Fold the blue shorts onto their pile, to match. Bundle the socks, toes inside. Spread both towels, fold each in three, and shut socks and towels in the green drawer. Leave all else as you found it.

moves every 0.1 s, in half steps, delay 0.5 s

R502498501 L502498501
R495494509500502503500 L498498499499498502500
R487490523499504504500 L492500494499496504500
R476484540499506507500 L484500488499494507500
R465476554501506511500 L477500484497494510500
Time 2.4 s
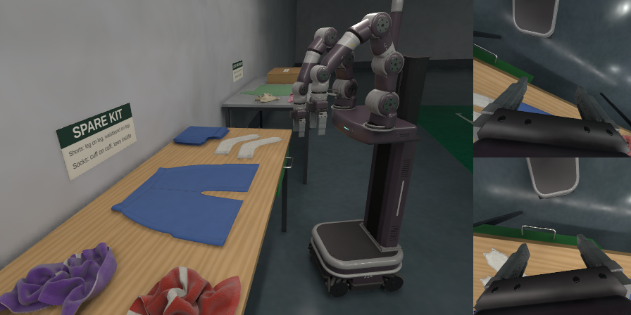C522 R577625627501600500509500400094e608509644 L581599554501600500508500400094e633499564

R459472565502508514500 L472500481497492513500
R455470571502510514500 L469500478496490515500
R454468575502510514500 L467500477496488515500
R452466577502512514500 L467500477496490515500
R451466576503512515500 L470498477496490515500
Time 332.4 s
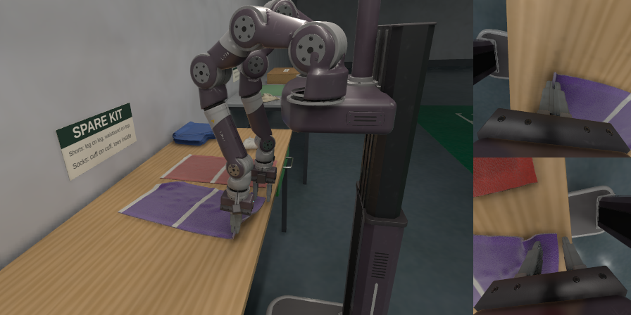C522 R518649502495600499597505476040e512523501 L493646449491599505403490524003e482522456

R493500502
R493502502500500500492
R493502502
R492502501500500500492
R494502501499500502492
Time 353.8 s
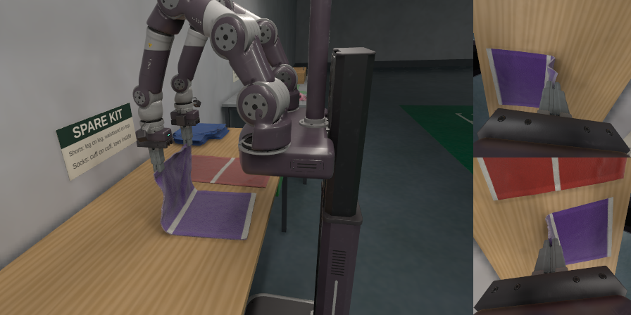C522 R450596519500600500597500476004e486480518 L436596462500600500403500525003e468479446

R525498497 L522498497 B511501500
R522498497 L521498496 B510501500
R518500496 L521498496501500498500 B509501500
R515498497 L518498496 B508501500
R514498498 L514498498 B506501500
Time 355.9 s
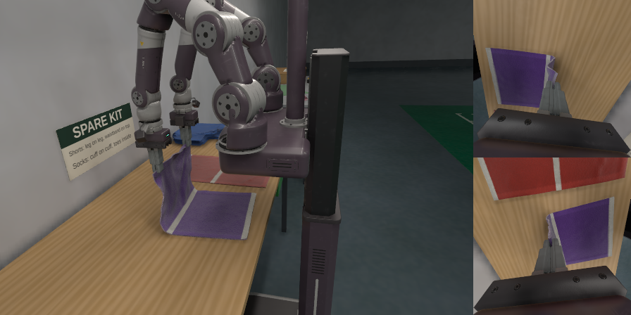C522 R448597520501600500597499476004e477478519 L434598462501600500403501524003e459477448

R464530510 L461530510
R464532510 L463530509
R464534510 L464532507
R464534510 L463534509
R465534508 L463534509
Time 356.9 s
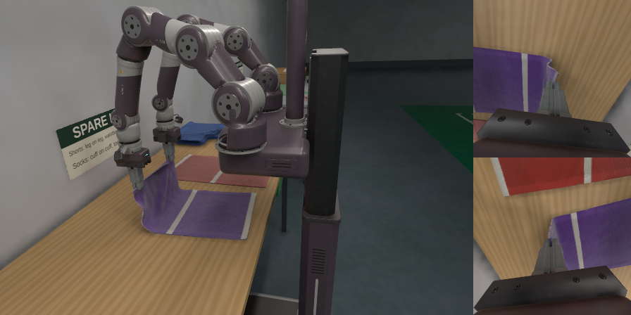C522 R428615525501600500597499476004e459496523 L413615467500600500403500524003e442495454

R468536508 L465536508
R468536508 L468536508
R468538508 L468536508
R468538508 L467538507
R468536508 L467538507
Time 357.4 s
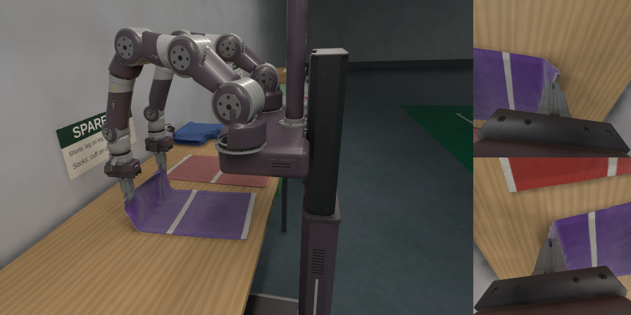C522 R418625528501600500597499476004e452508525 L403625470500600500403500524003e435507455

R469538507 L468538508
R471538508 L471538508
R473536509 L472536506
R475532506 L475532506
R481526505 L481526505
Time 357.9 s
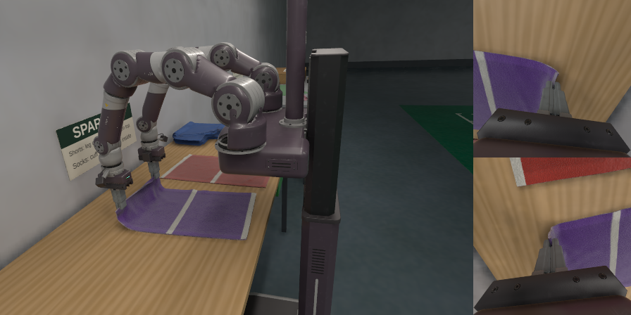C522 R408636530501600500597499476004e447522526 L393636472500600500403500524003e430521456

R488518503 L486518505
R493508502 L494508501
L500500500
hold
hold
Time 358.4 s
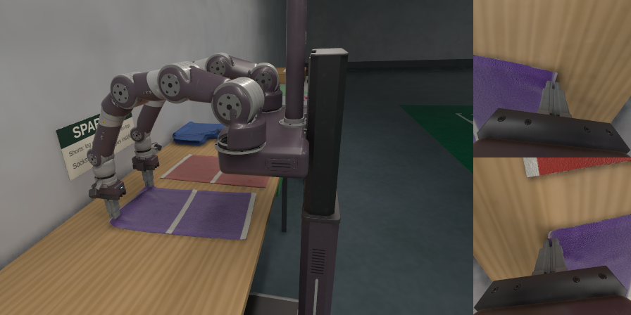C522 R401646532501600500597499476004e445535527 L386646474500600500403500524003e427534457

hold
hold
R499498502502500501510 L497498500500500500510
R494498501502500501522 L493498502500500500524
R489498501 L488498503
R482498504500500500519 L483498505498500499518
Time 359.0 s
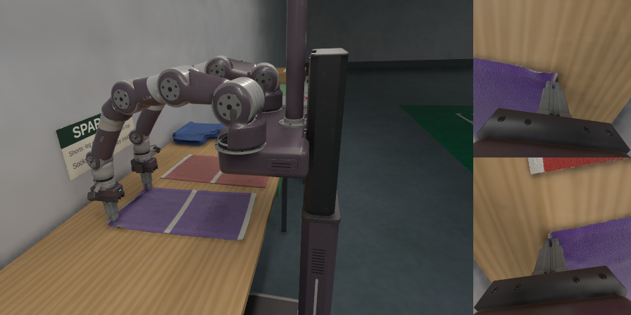C522 R399647533500600500597500476004e445537528 L385647474500600500403500524003e427536457

R481498505 L481498505
R481496505 L478496506
R483488505 L483488505
R488480503 L489480501
R493474502 L494476501
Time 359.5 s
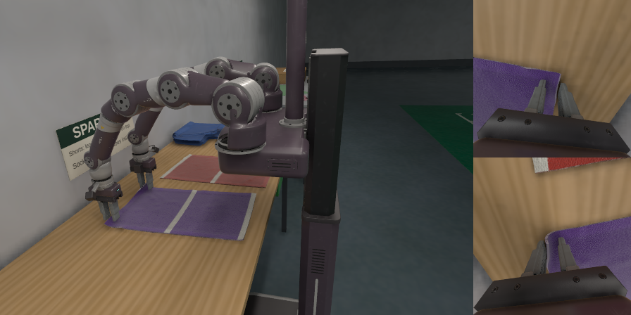C522 R396647533500600500597500476045e444540528 L382647475500600500403500524045e427539457

R497474500 L497476500
R501476498 L500474500
R503474500 L503474500
R504474498 L503476500
R503476500 L506478499
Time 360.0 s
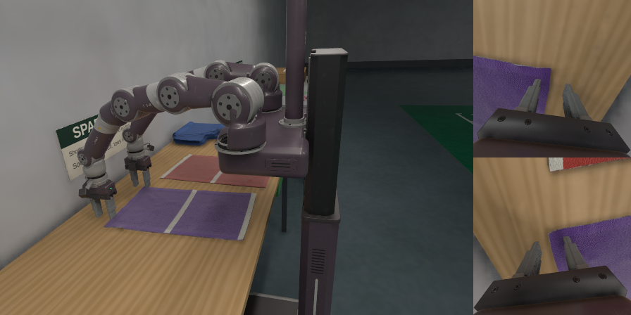C522 R392644534500600500597500476045e444541528 L377644476501600500403501524045e426541457

R504482498 L504480498
R503486500 L503486500
L503492500
R503496500
hold
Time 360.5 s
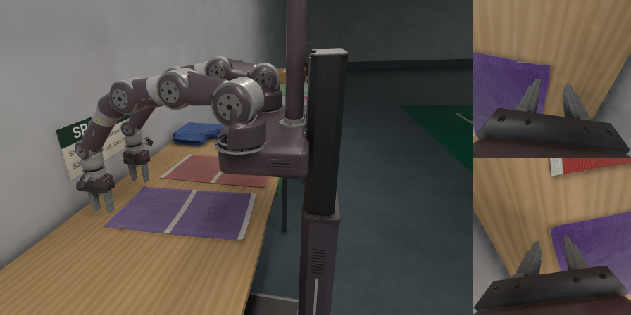C522 R392638534500600500597500476045e444535528 L377638476500600500403500524045e426535457

hold
hold
hold
hold
R503496500
hold
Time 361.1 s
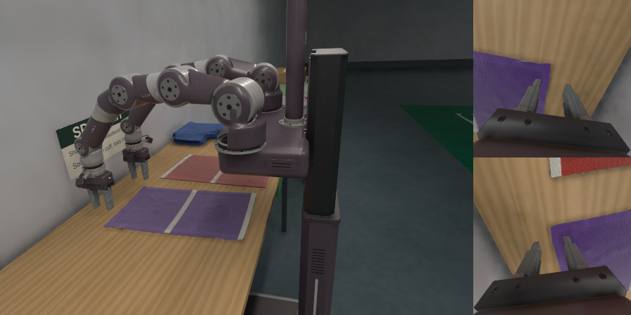C522 R392636534500600500597500476045e444533528 L377636476500600500403501524045e426533457

R503498500
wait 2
R505502497 L505502497
R508508496 L509508495
R511516493498500499500 L515514491501500498500
R512520491498500496500 L517520491500500497500
R512524491498500496500 L520524490498500496500
R511528493498502496500 L517526491
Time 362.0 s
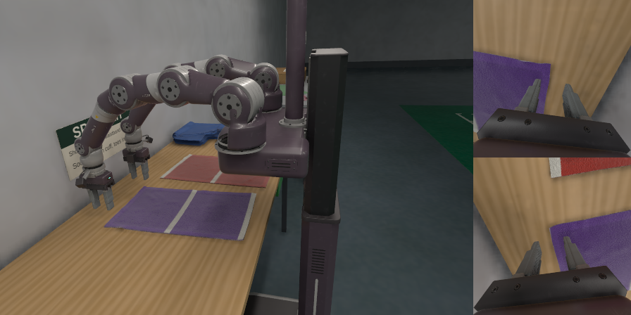C522 R392636534500600500597500476045e444533528 L378637476501600500403501524045e426533456

R507528495 L512526494500500497500
R504526498500500497500 L508528496
R503520500 L504522498500500497500
R503516500 L504516498
L503506500
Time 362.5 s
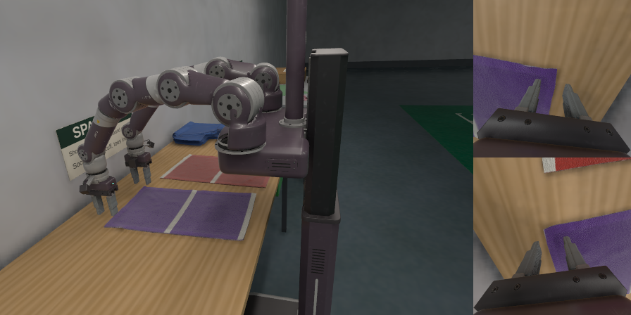C522 R395643532503600499597497476045e444539527 L381643474503600499403503524045e426536456

R503500500
hold
hold
L503498500
R503500500 L503500500
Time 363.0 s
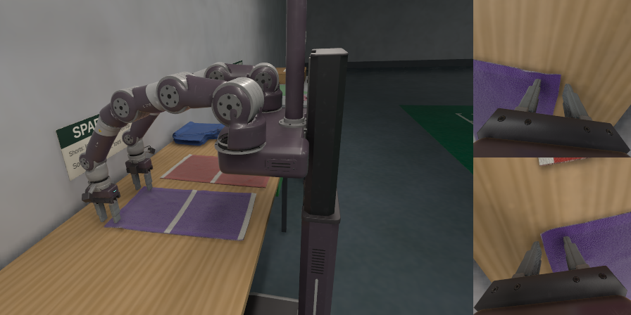C522 R395648532505600499597495476045e444545527 L382648473505600499403505524045e426542456

R503504500 L503502500
R503504500 L503504500
R503504500 L503504500
R503504500 L503504500
R503504500 L503504500
R503504500 L502504497
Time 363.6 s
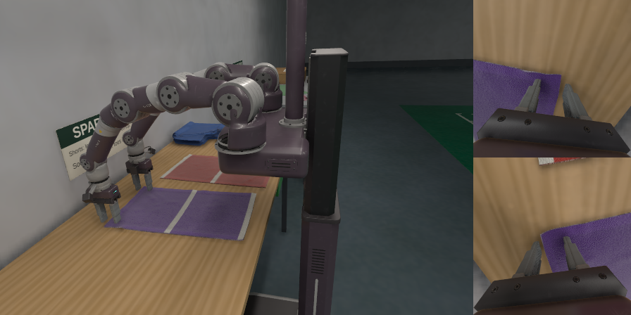C522 R395649532505600499597495476045e444545527 L382649473505600499403505524045e426542456

R504506498500500500493 L502504497500500500493
R507504498 L506502499
R508504499500500500492 L508500499500500500493
R510504497 L510500497
R512504497499500502493 L510502497500500500493
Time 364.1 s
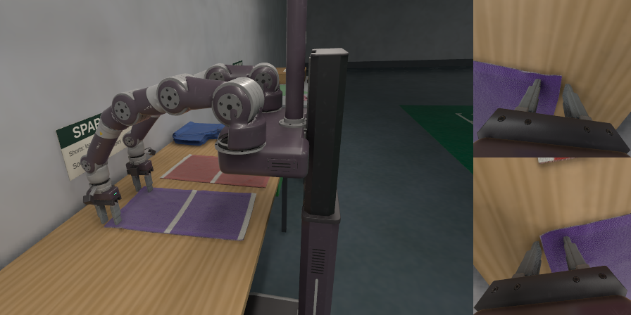C522 R395650532505600499597495476045e444547527 L383650473505600499403505524045e426544456

R515504497 L511502499
R514504498500500500493 L512504497500500500492
R512504497 L512502497
R512506497500500500492 L511504496500500500492
R510504497500500500492 L508504496500500500492
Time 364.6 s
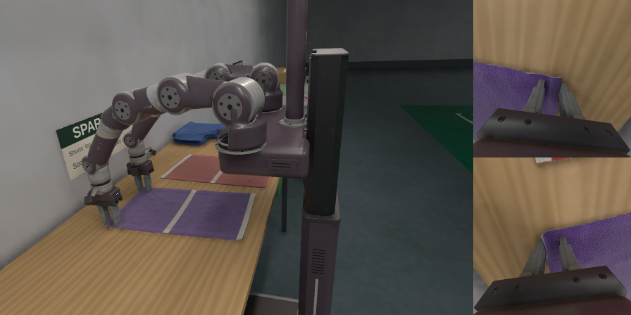C522 R396650532504600498597495476023e444545527 L384650473505600499403505524024e426543456

L507504498
R506504499
hold
hold
hold
